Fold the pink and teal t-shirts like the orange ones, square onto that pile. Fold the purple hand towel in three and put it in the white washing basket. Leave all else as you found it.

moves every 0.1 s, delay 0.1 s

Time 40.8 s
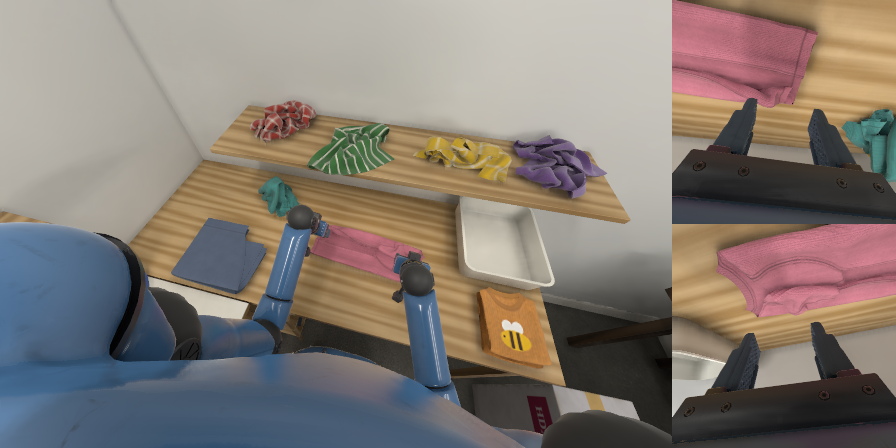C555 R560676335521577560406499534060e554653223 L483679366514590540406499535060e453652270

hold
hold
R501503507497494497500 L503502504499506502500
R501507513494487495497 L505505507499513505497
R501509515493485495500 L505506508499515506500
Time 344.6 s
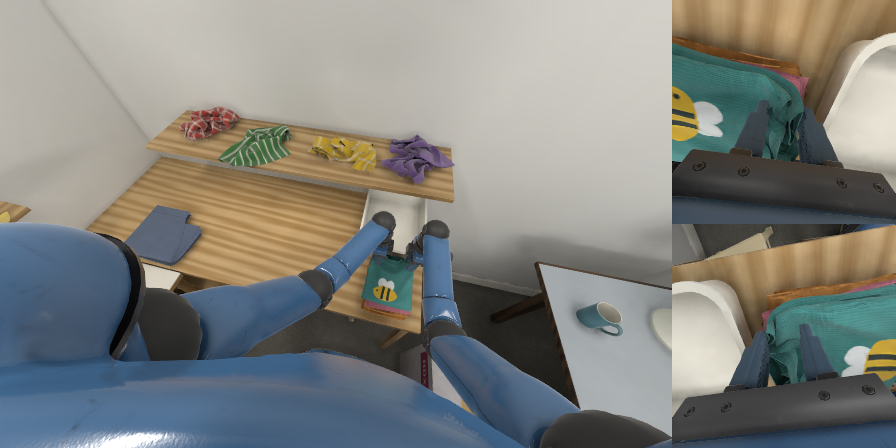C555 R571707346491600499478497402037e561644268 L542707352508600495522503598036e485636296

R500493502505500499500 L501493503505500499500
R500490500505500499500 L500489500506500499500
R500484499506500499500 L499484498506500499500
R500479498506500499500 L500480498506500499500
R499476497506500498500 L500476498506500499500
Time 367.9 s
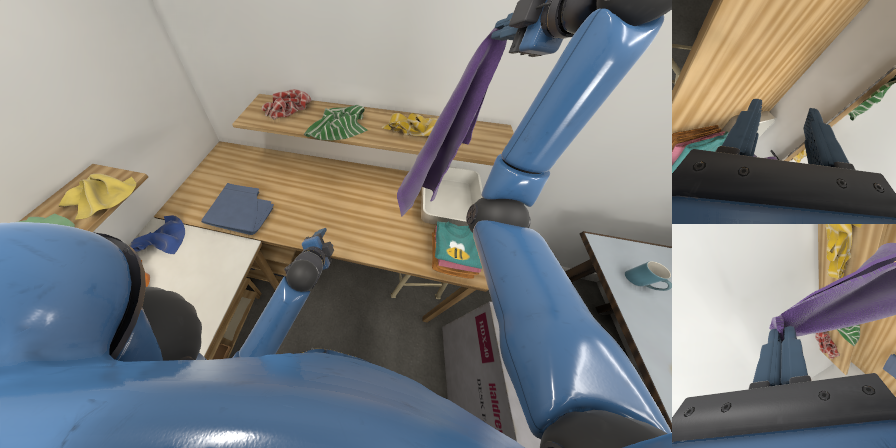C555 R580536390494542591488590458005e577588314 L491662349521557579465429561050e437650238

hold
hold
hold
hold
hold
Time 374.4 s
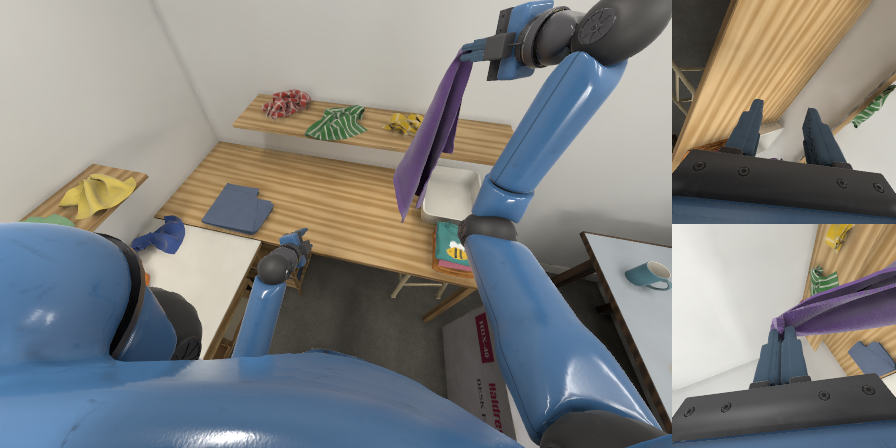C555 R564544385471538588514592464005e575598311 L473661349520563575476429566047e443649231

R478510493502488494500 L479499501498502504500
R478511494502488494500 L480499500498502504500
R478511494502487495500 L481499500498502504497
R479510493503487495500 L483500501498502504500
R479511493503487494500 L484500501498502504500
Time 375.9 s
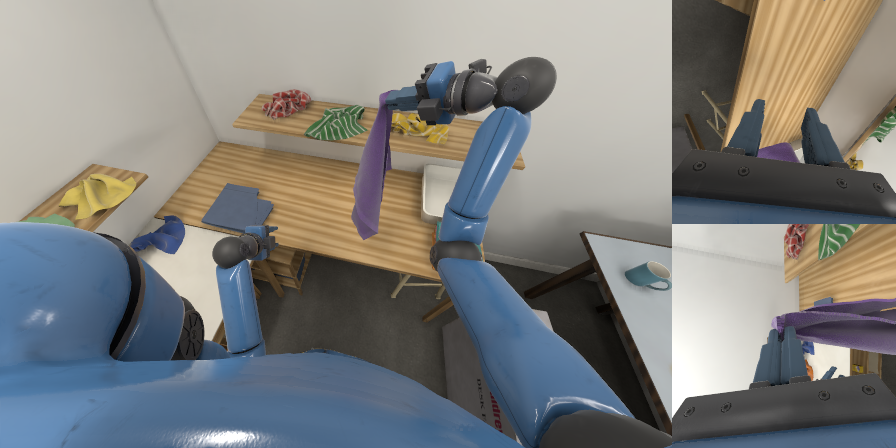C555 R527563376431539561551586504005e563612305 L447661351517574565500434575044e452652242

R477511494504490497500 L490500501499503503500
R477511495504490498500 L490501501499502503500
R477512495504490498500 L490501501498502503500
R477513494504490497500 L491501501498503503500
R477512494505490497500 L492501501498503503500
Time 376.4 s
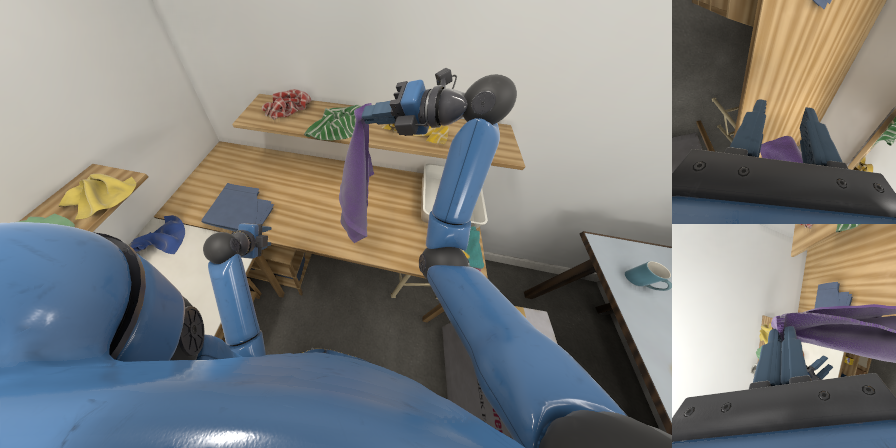C555 R513571373422538549553582522005e557617303 L440662352517577561508437577041e452653248

R477512495504490497500 L492501501498502502500
R476512495504490498500 L492501501499502502500
R476512494504490498500 L493502500499502503497
R477512494504490497500 L494501500498503503500
R477512495504490497500 L495501501498503503500
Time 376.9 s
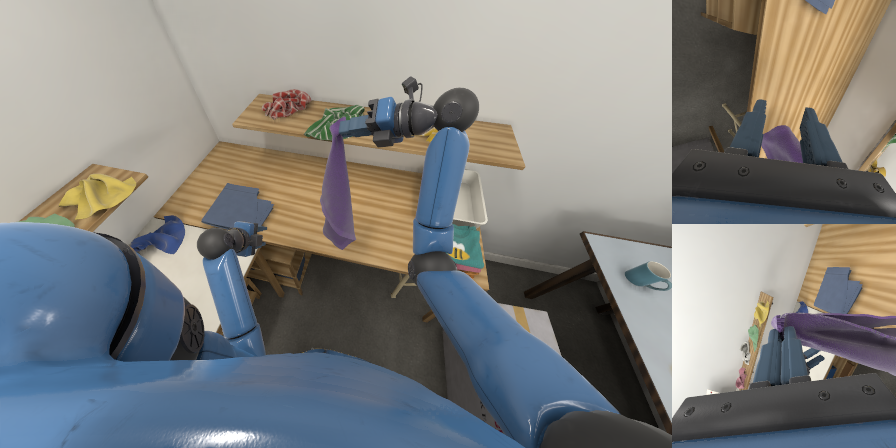C555 R500578370415539536552577538005e551619301 L436663352515580558515440578041e451653252

R476513495504490498500 L495502501498502503500
R477512495504491498500 L496502501499502502500
R487507497503494498500 L498501500499502501500
R496502498
hold
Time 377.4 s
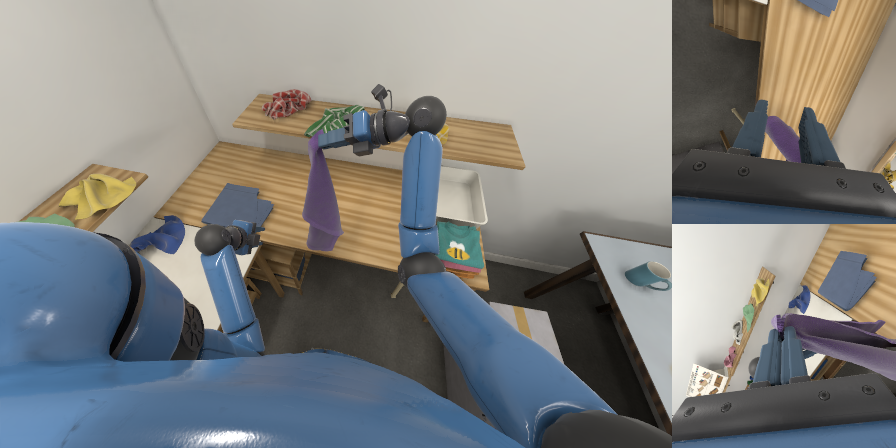C555 R490583368413541526548572550005e547619300 L435664352515582556520442579038e450653254

hold
R501499500
hold
hold
hold
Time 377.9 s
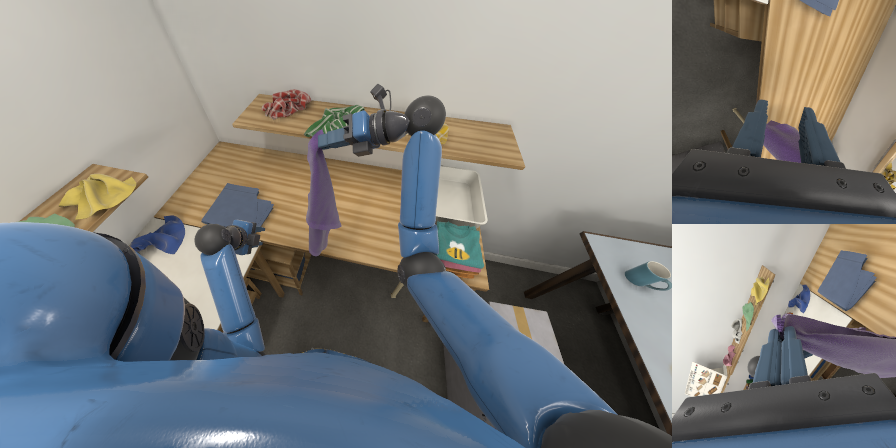C555 R490583368413541526548572550005e546619300 L434664352515582555520443579038e450653254

L500499500
hold
hold
B504500500
B510500500
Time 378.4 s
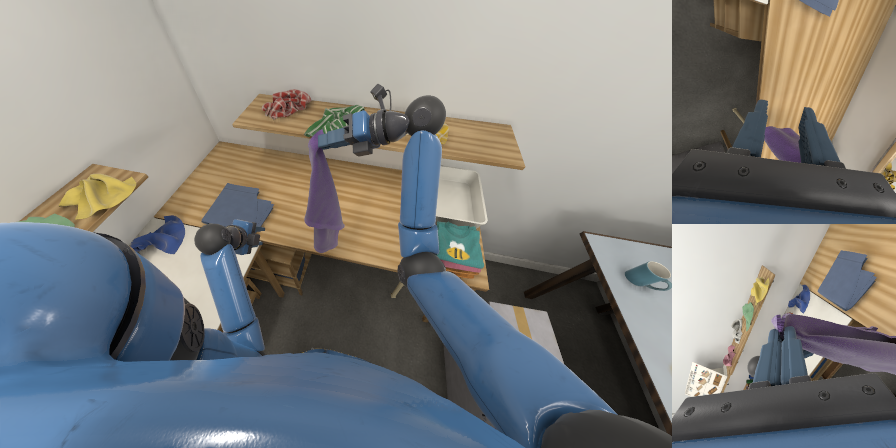C555 R490583368413541526548572550005e546619300 L434663353515582555520443579038e450653254

B516500500
B522500500
B527500500
B530500500
B532500500
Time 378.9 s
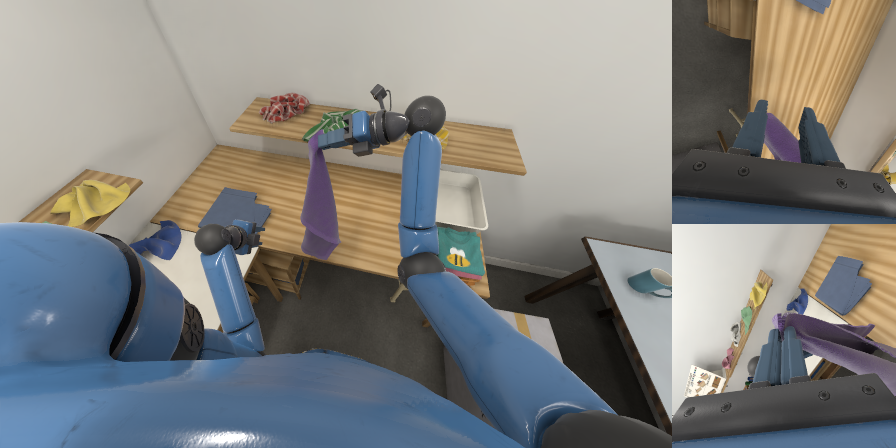C555 R490583368413541526549571550005e547619301 L435663353515582556520442579038e450653254

B533500500
B532500500
B530500500
B527500500
B524500500
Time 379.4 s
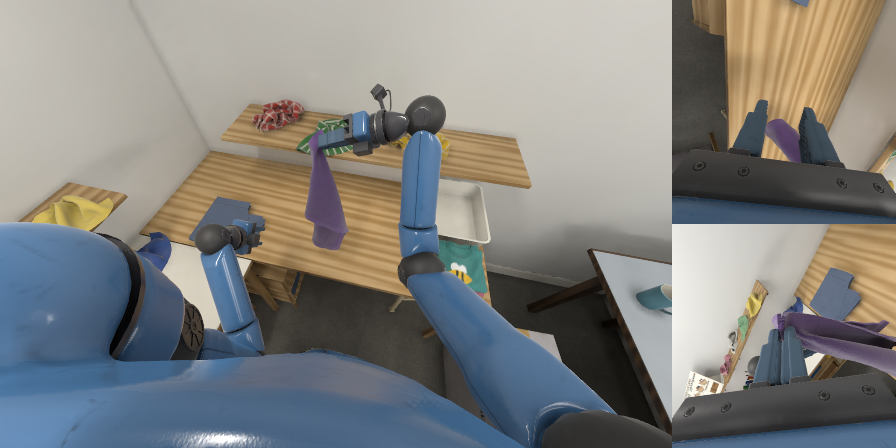C555 R490584368413541526548572550005e547619301 L434663352515582555520443579038e450653255

B519500500
B513500501
B506500501
hold
hold
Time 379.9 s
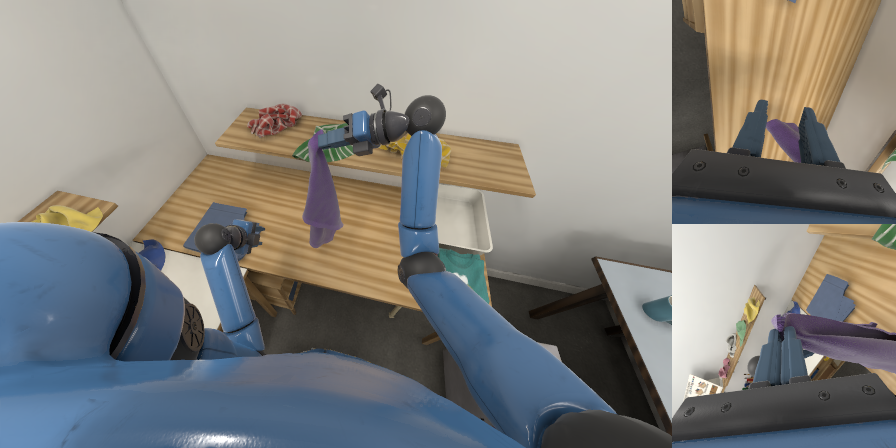C555 R490584368412541526548572550005e546619299 L434664352515582555520443580038e450653253

hold
hold
hold
hold
hold
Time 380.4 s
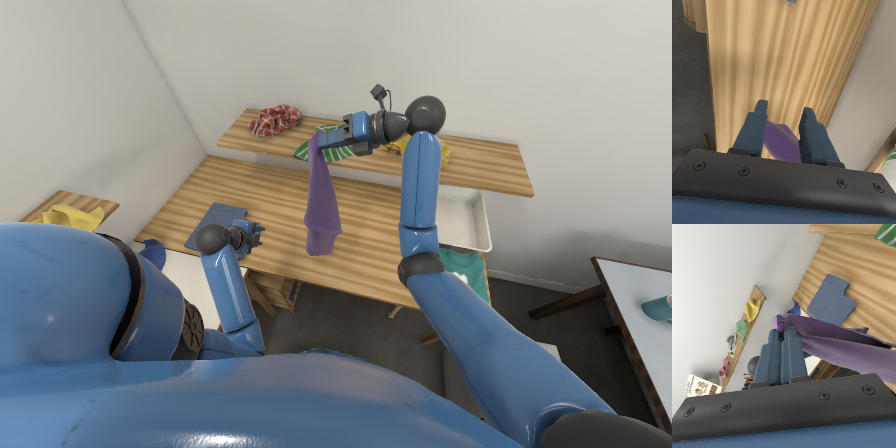C555 R490583368413541526548572550005e546619300 L434663353515582555520443579038e450653254

hold
hold
hold
hold
hold
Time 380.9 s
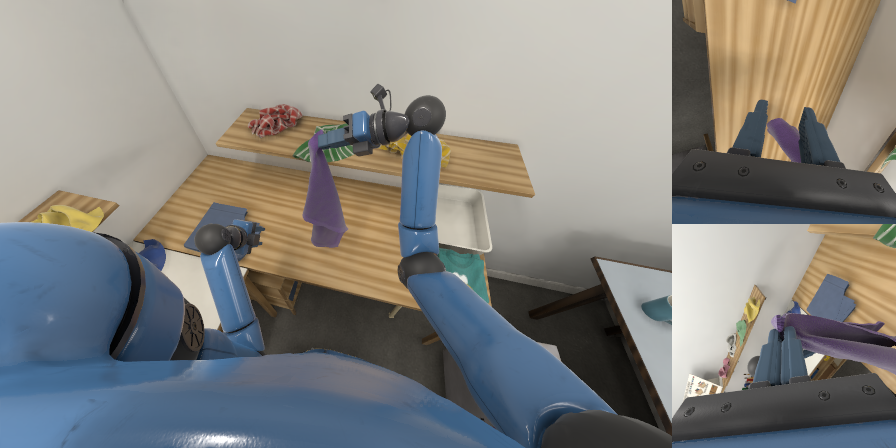C555 R490583368413541526548572550005e547619301 L435663353515582555520443579038e450653254

hold
hold
hold
hold
hold
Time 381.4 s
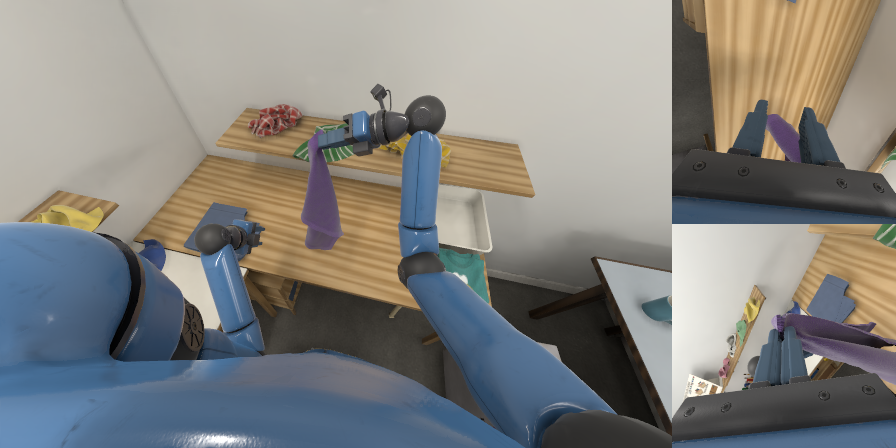C555 R490583368413541526548572550005e546619300 L434663352515582555520443579038e450653254

hold
hold
hold
hold
hold
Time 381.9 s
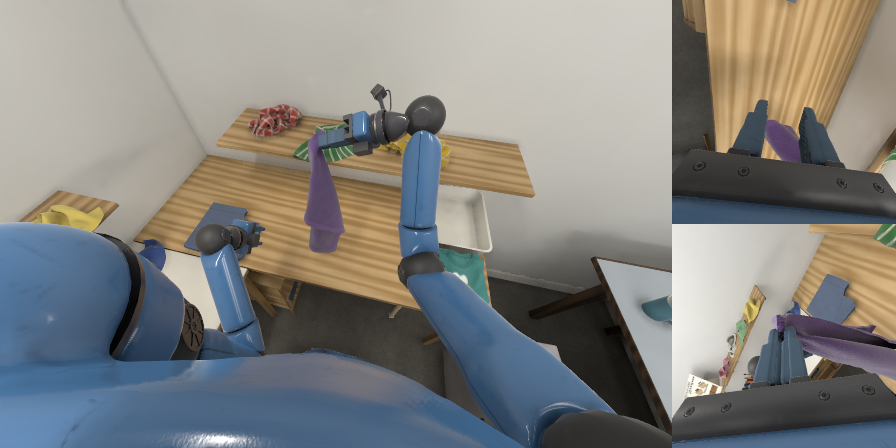C555 R490583368413541526548572550005e546619300 L434663353515582555520443579038e450653254

hold
hold
hold
hold
hold
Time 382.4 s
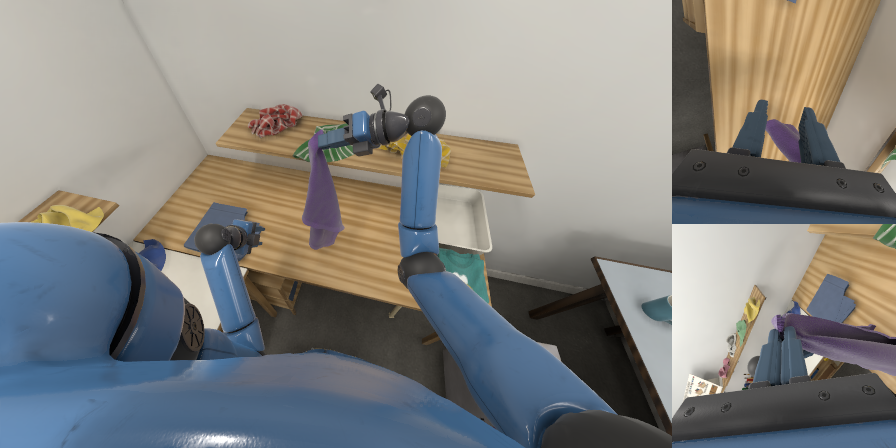C555 R490583368413541526548572550005e546619300 L434663353515582555520443579038e450653254

hold
hold
hold
hold
hold
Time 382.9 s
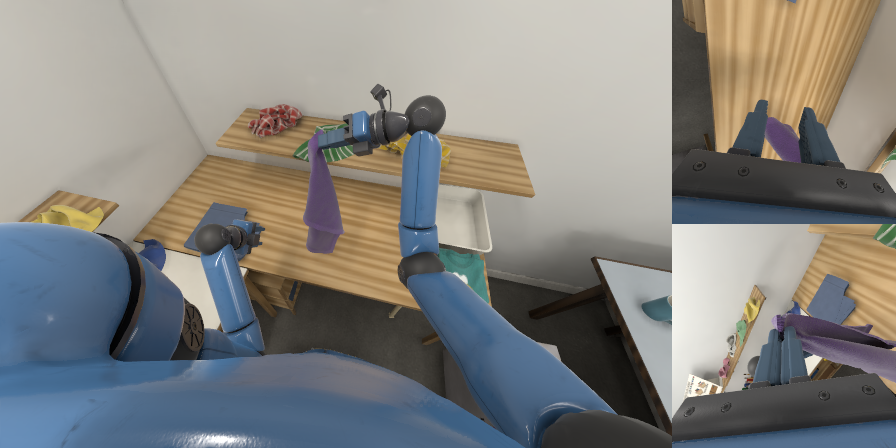C555 R490583368413541526548572550005e546619300 L434663353515582555520443579038e450653254

hold
hold
hold
hold
hold
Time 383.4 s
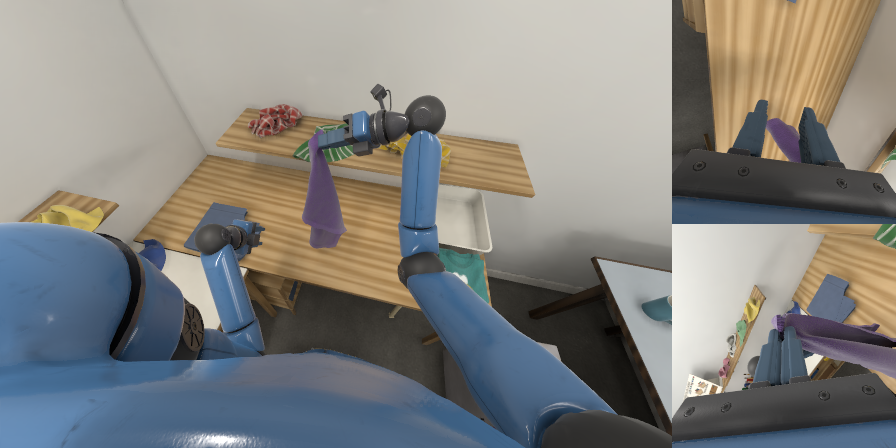C555 R490583368413541526548572550005e546619300 L434663353515582555520443579038e450653254

hold
hold
hold
hold
hold
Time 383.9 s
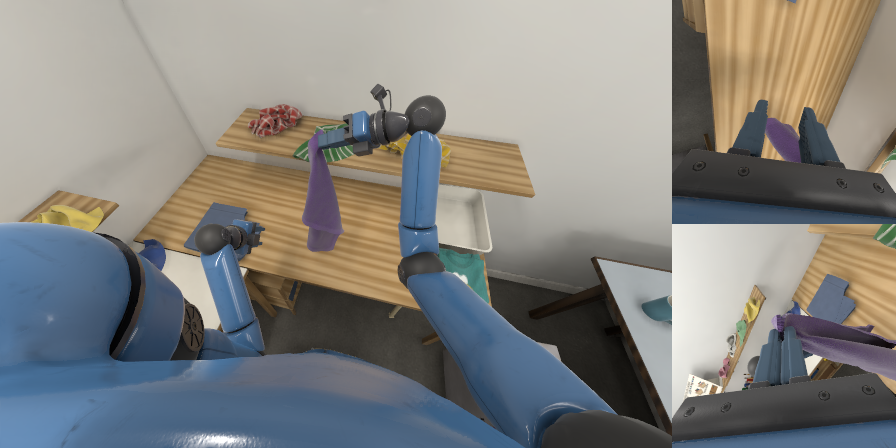C555 R490583368413541526548572550005e546619300 L434663353515582555520443579038e450653254

hold
hold
hold
hold
hold
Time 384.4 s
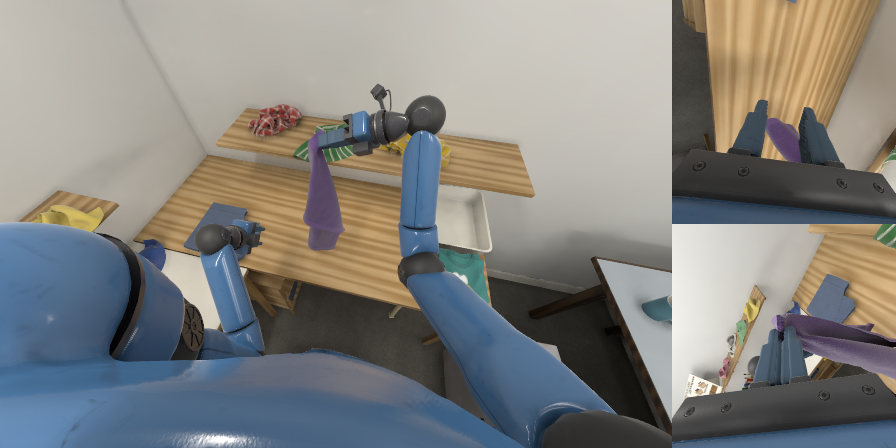C555 R490583368413541526548572550005e546619300 L434663353515582555520443579038e450653254

hold
hold
hold
hold
hold
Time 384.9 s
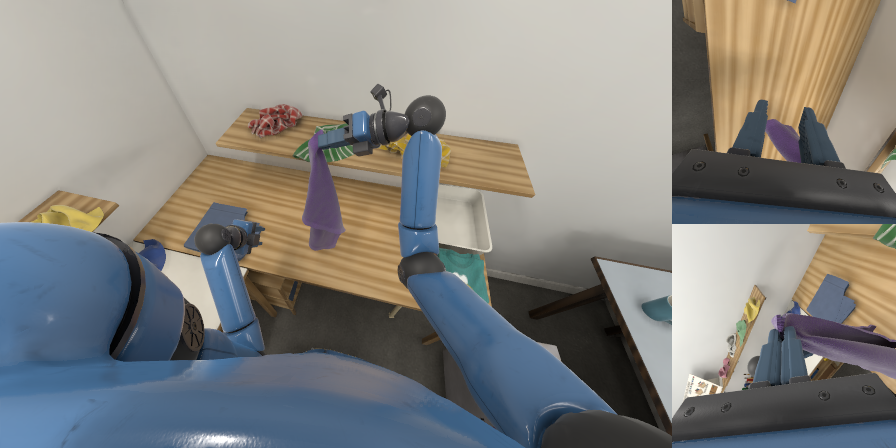C555 R490583368413541526548572550005e546619300 L434663353515582555520443579038e450653254

hold
hold
hold
hold
hold
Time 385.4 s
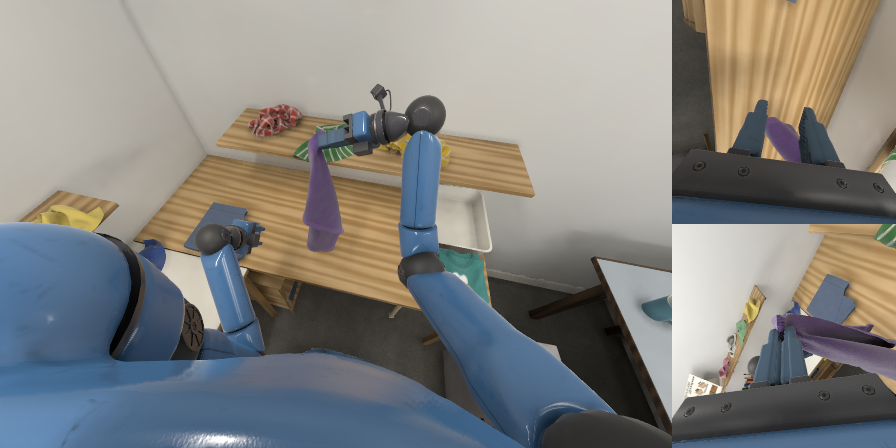C555 R490583368413541526548572550005e546619300 L434663353515582555520443579038e450653254

hold
hold
hold
hold
hold
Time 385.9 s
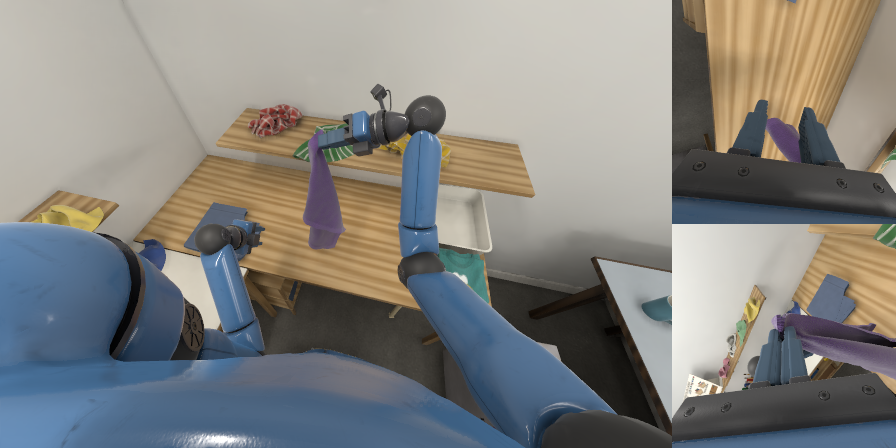C555 R490583368413541526548572550005e546619300 L434663353515582555520443579038e450653254

hold
hold
hold
hold
hold
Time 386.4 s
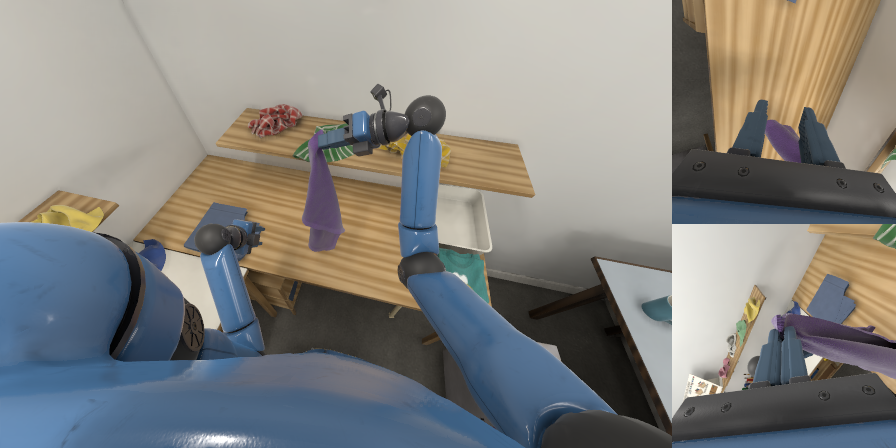C555 R490583368413541526548572550005e546619300 L434663353515582555520443579038e450653254

hold
hold
hold
hold
hold
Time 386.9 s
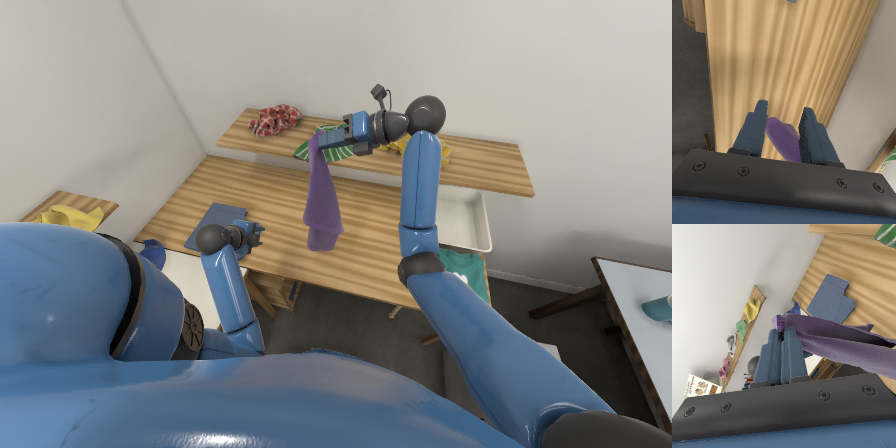C555 R490583368413541526548572550005e546619300 L434663353515582555520443579038e450653254

hold
hold
hold
hold
hold
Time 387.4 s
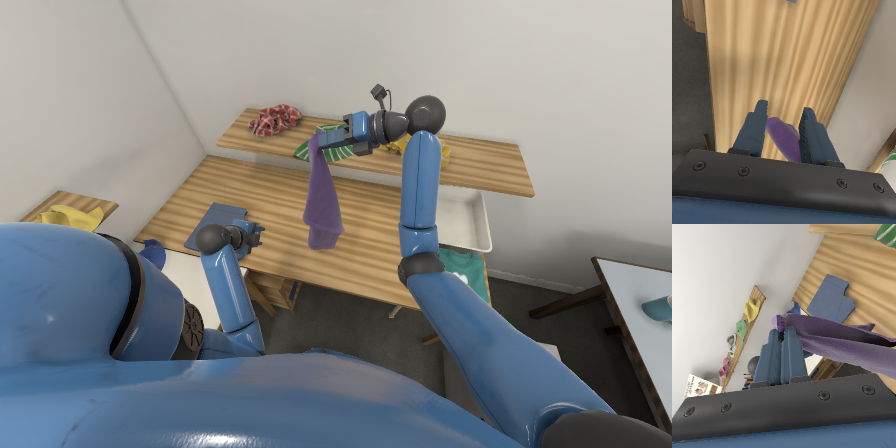C555 R490583368413541526548572550005e546619300 L434663353515582555520443579038e450653254

hold
hold
hold
hold
hold
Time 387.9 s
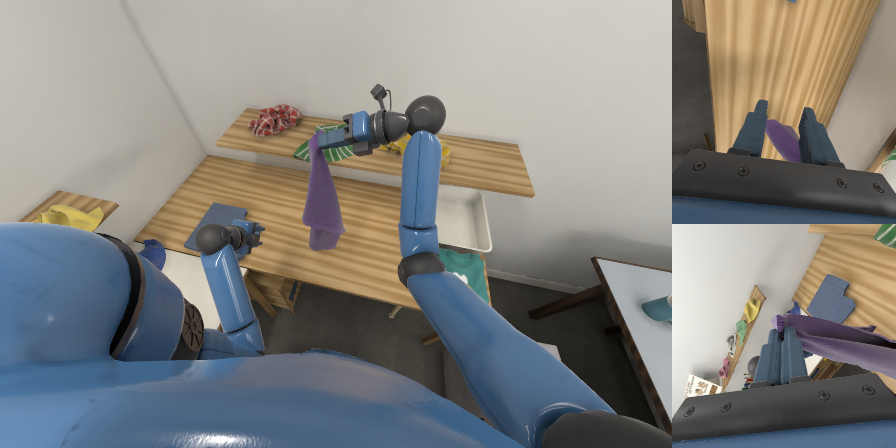C555 R490583368413541526548572550005e546619300 L434663353515582555520443579038e450653254

hold
hold
hold
hold
hold
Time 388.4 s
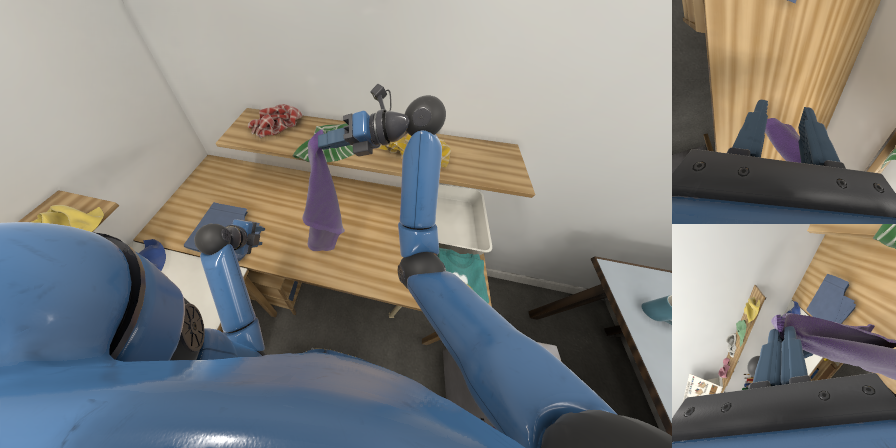C555 R490583368413541526548572550005e546619300 L434663353515582555520443579038e450653254

hold
hold
R507498497 L504495507499501496503
R514496495 L507490515499502491500
R516496495500500501500 L509489518499503489500
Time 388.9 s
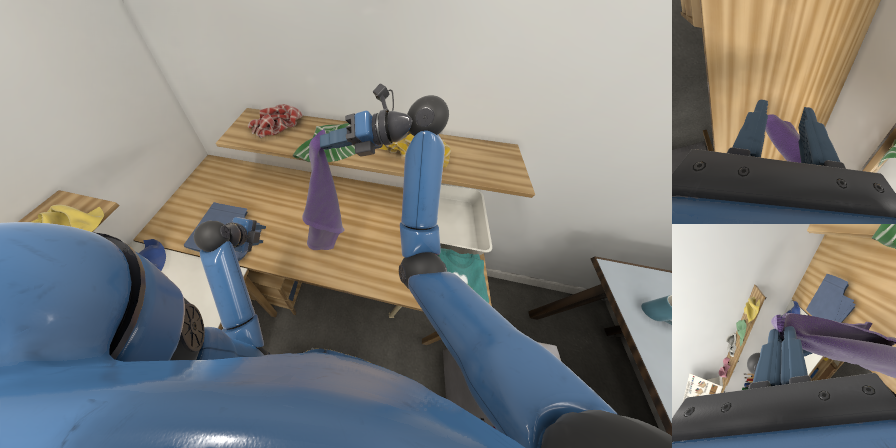C555 R493583367413541526549572550005e548620301 L436661356521581554518442580041e448653259

R516496496 L510490517499503489500
R516495495 L510489516499503490500
R515495494 L510489515499503490503
R514495494501500501500 L510489514499503489500
R514495495 L511489514499503489500
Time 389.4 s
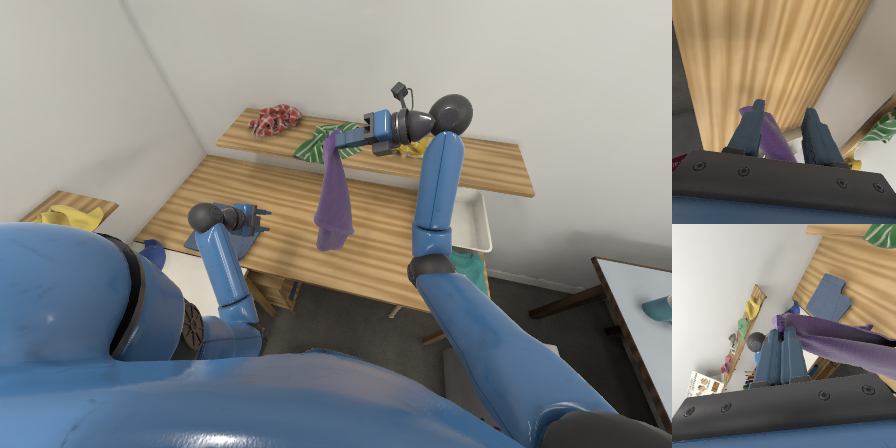C555 R500581365412540526548572550005e552620300 L441656364538577551511441580044e444652269

R515496495 L512489513498503489500
R514496495500500501500 L512490513499503490503
R514496496 L512490512499502490500
R513496496 L512490511499502489500
R513495495 L512489509499503489500
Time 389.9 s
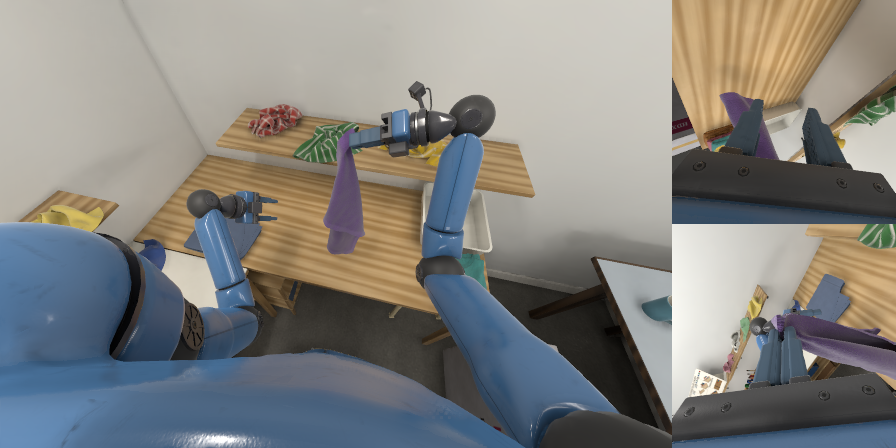C555 R508579362412539526547573550005e557621299 L448651371556569547503442581047e441650278

R512496495500500501500 L512489508499503489503
R512496495 L512490507499503490500
R512496496 L512490506499503490500
R511496496501499501500 L512490506496504491500
R511497496 L512491505494505493500
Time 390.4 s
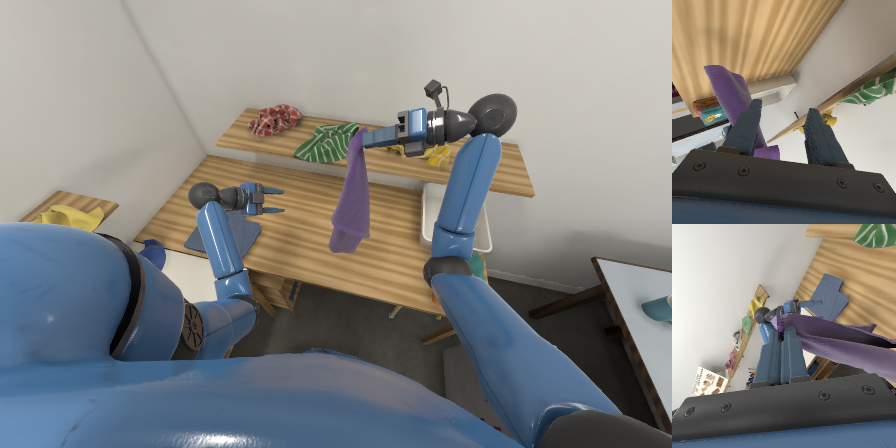C555 R515577360411538526546573550005e561620299 L455645375571557541497445583050e439648284

R511497497 L513490504493505495500
R511496496 L514490504492505495503
R511496496 L515491504492505494500
R510497496500500501500 L516491503493505494500
R510497496 L516490502493505494500
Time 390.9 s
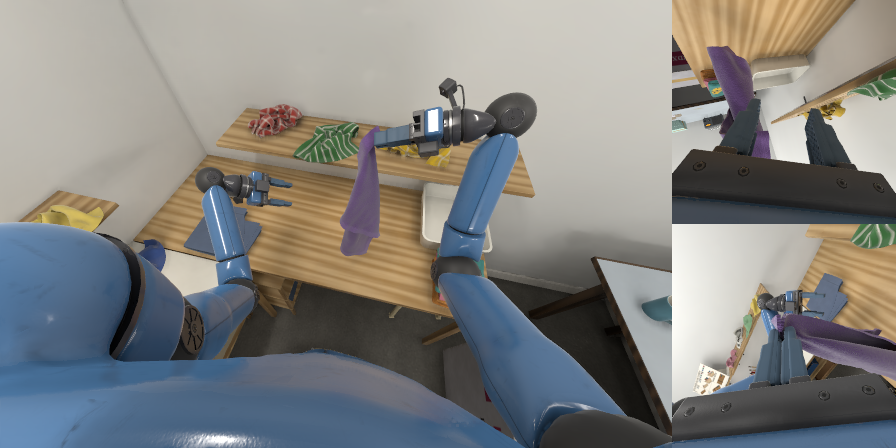C555 R521575358411537526545573551005e566620299 L462640378580554526500457590053e437644294

R511497496 L516490502493505495500
R510496496 L517490502493505495500
R510497497 L518491502493506494500
R510497497 L518492502492506494500
R509497497501500501500 L519491501492505494500
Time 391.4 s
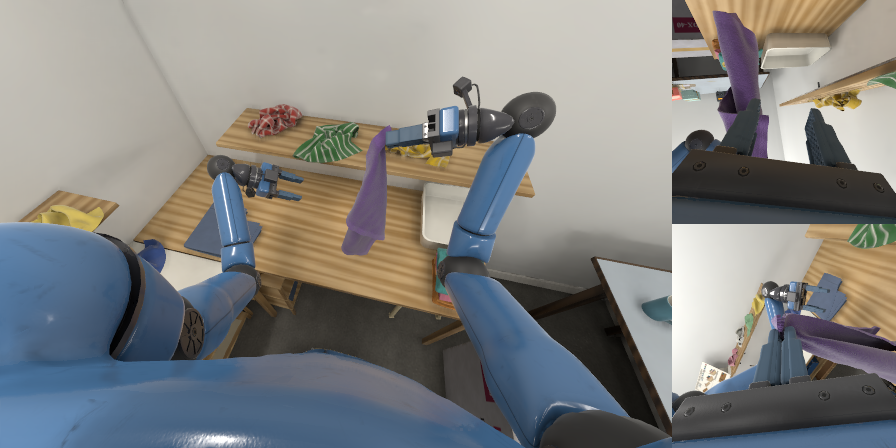C555 R527573356411537526545573551005e569619299 L472635379588547509506470595053e438640302

R509497497 L520490500493505494500
R509497496 L520490499493505494500
R509497496 L520491499493505495500
R508497497500500501500 L520491499493505495503
R508497497 L521492498493505494500
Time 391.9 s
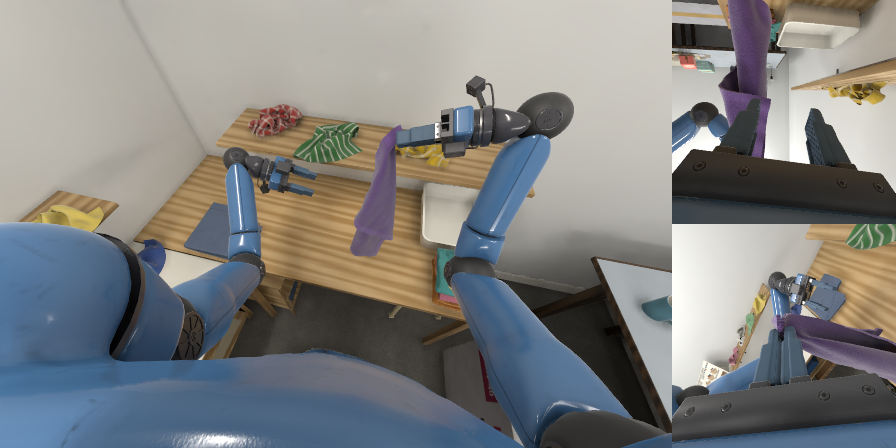C555 R532572354410535527544574551005e573619298 L484630379593537493514484598053e441636309

R508497497 L521492498492505494500
R507497497 L522491497492505494500
R507497497 L522491496493505494500
R507498497 L522491495493505494500
R507498497 L521492495493505495500
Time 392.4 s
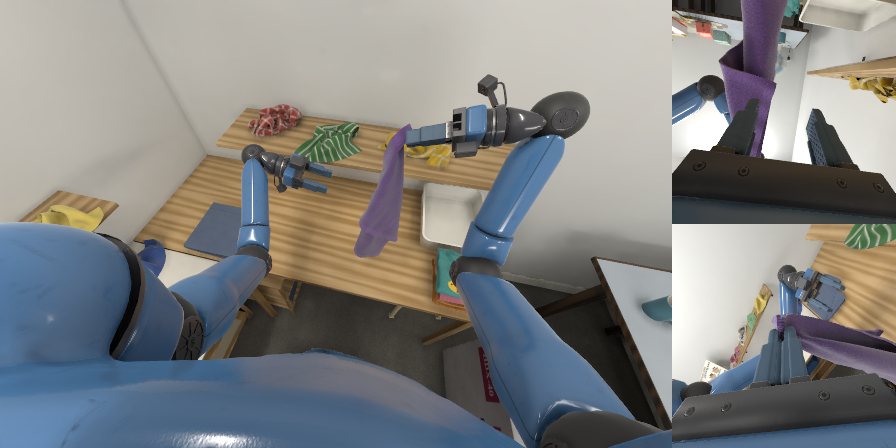C555 R536571353410535527544574551005e576619298 L495626378595525480521496598056e445634312

L513495497496503497500
R501499499500500501500 L504498499
hold
hold
hold
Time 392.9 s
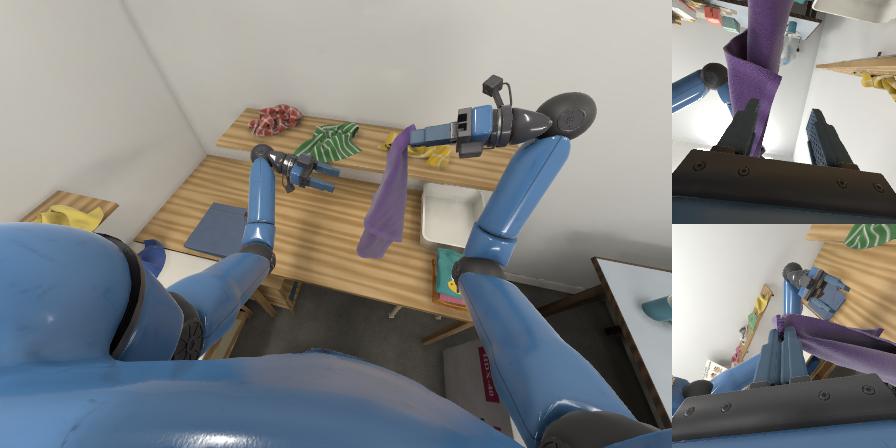C555 R537571352410534527544574551005e577619297 L500624377595521476525500597056e447633314

hold
L500500500
hold
hold
hold
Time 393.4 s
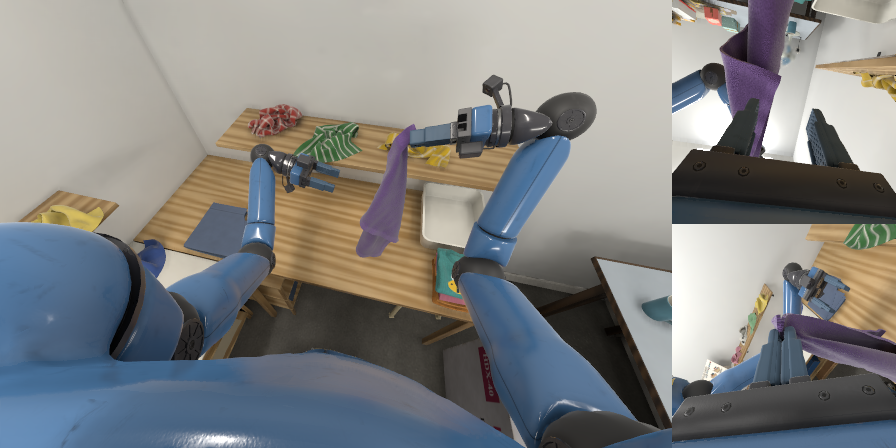C555 R537571352410534527544574551005e577619297 L500624377595521476525500597056e447633314

hold
hold
hold
hold
hold
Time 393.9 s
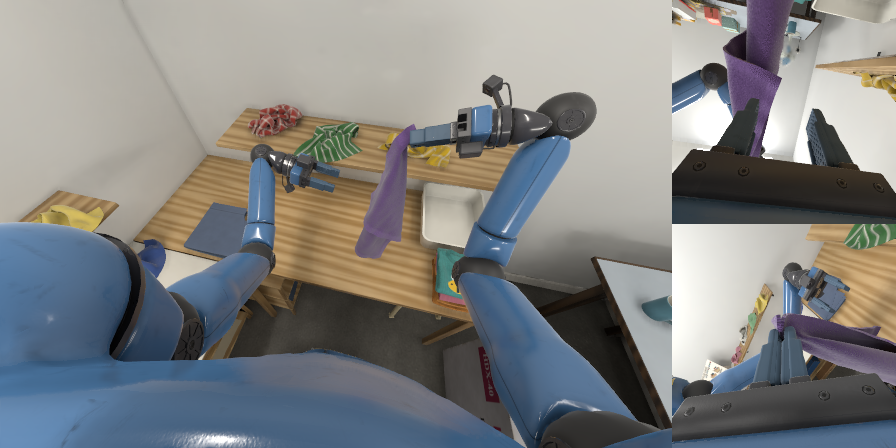C555 R537571352410534527544574551005e577619297 L500624377595521476525500597056e447633314

hold
hold
hold
hold
hold
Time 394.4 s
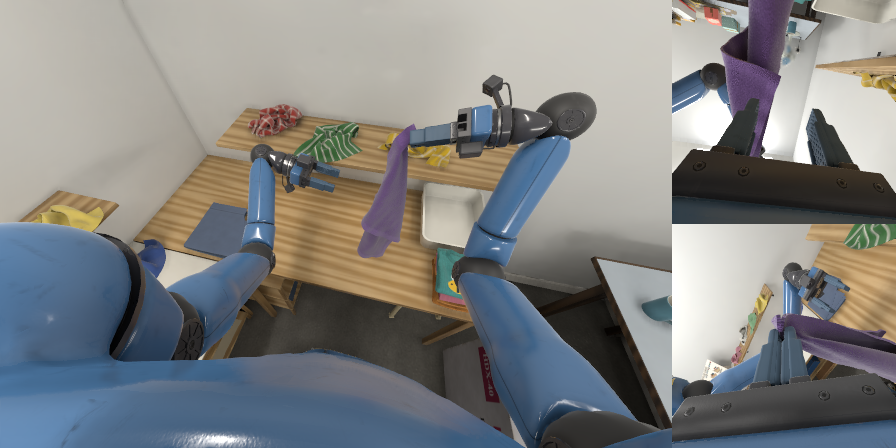C555 R537571352410534527544574551005e577619297 L500624377595521476525500597056e447633314

hold
hold
hold
hold
hold
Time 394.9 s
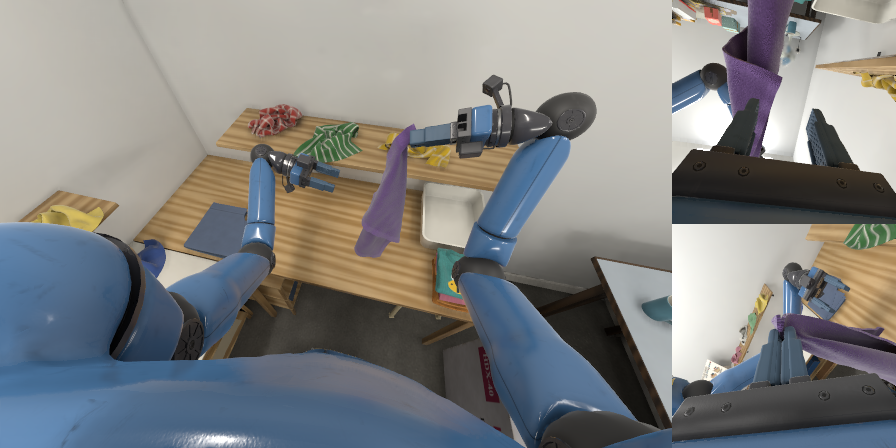C555 R537571352410534527544574551005e577619297 L500624377595521476525500597056e447633314

hold
hold
hold
hold
hold
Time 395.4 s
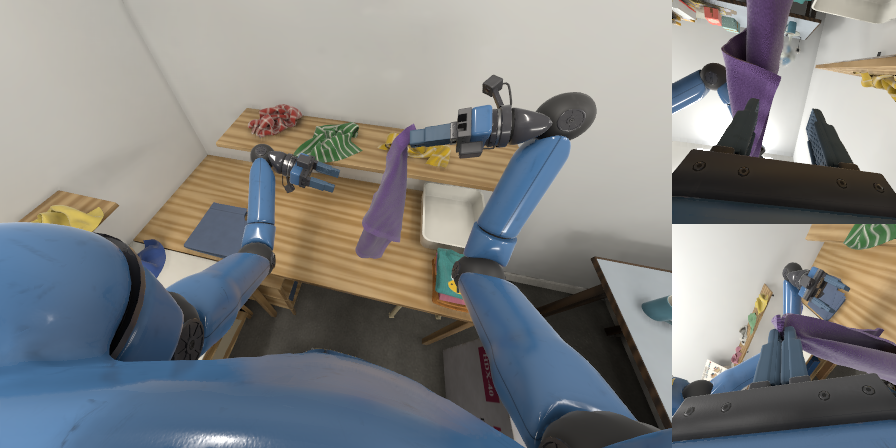C555 R537571352410534527544574551005e577619297 L500624377595521476525500597056e447633314

hold
hold
hold
hold
hold
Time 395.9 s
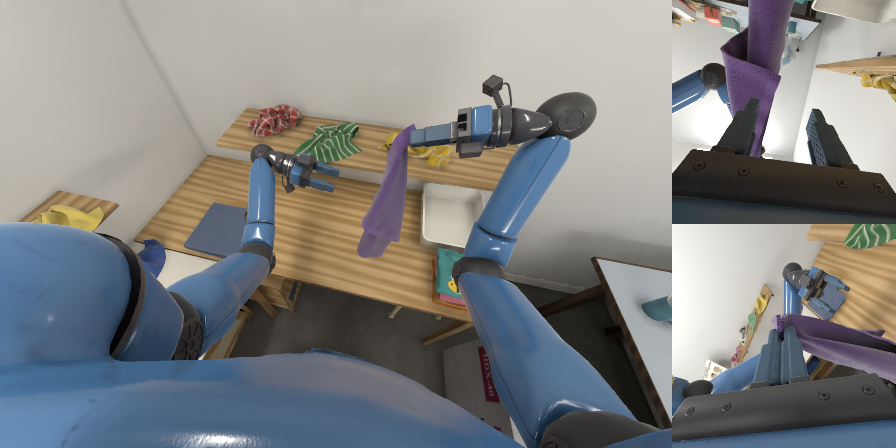C555 R537571352410534527544574551005e577619297 L500624377595521476525500597056e447633314

hold
hold
hold
hold
hold
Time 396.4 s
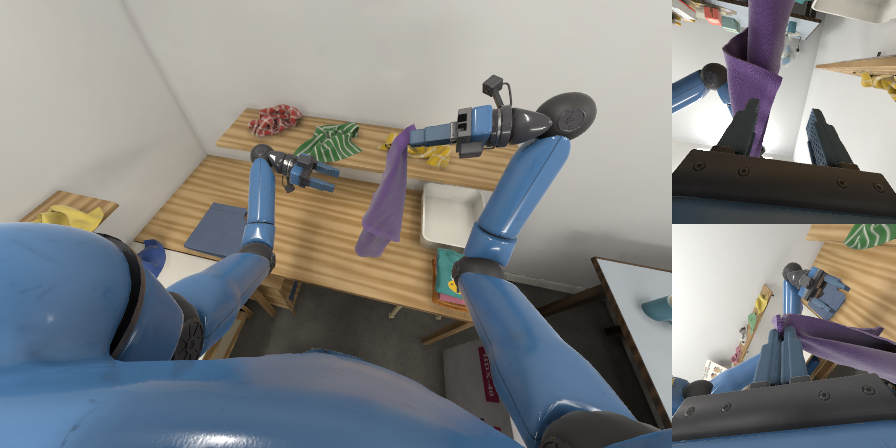C555 R537571352410534527544574551005e577619297 L500624377595521476525500597056e447633314

hold
hold
hold
hold
hold
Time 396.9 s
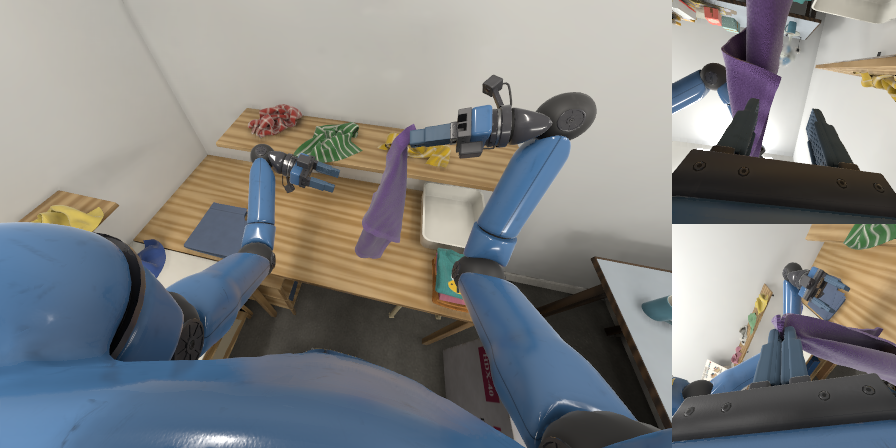C555 R537571352410534527544574551005e577619297 L500624377595521476525500597056e447633314

hold
hold
hold
hold
hold
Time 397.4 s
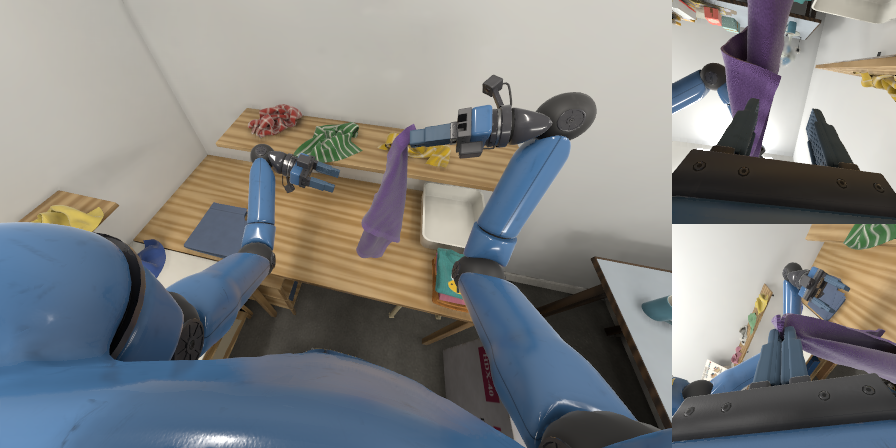C555 R537571352410534527544574551005e577619297 L500624377595521476525500597056e447633314

hold
hold
hold
R498499500 L497500500501499501500
R491501501 L483504500505496504500
R483503502 L469508500510493507500
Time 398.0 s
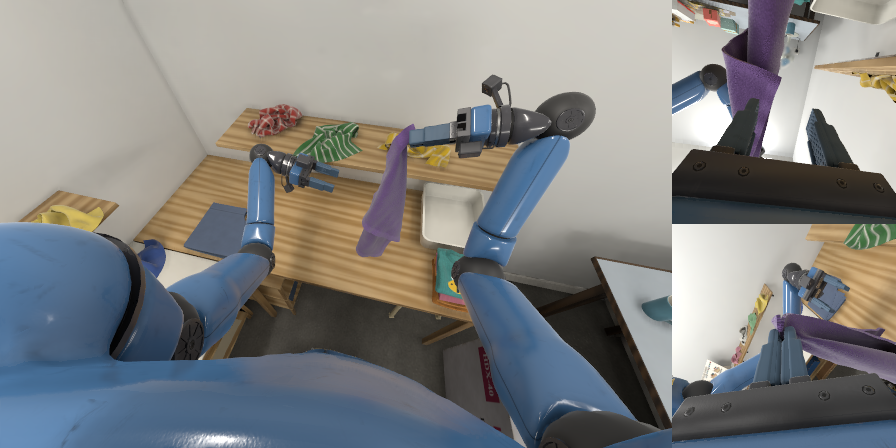C555 R537571353410534527544574551005e576619297 L498624377595523478523498597056e447633314

R478504501 L462511499512491508500
R477505501 L462512499513491508497
R478507501499500501500 L464513498513491509500
R480508502 L466513498512491509500
R482508502 L468514497512492509500
